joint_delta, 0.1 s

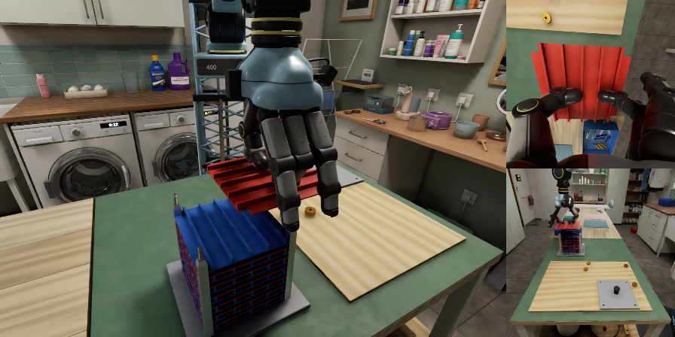R joints -4 50 1 76 -1 54 -18, 864 71 230, 0 0 -100, 92 39 0, 24, tips 0 -26 158, 30 95 176, 0 22 161, -30 95 177. Torso joints 703. Base. Camera 1213 17 413, -89 7 -44, 7 100 1

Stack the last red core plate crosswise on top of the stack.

R534518500472498509467486t500505497i500500500m500492497r500500500 B500500500
